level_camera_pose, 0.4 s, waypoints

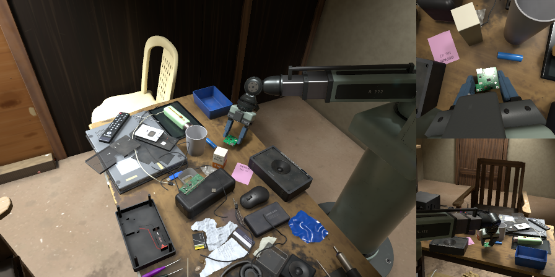R 140 808 888, -29 88 -37, -84 -4 55, 54. Camera 1514, 3 68 73, 100 -5 0
R535702472471588463416496555054

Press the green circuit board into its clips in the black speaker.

R529682466459590486426477563042
